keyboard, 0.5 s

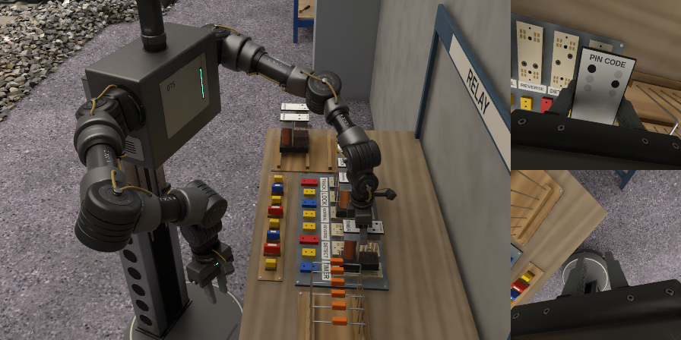R -121 989 828, 11 99 -10, -63 0 -78, 30. L 293 1084 1126, 10 100 -1, -9 0 -100, 56. Base. Camera 1255, -2 60 80, 100 3 0

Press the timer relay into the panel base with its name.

L> d1 f22 s1 x11
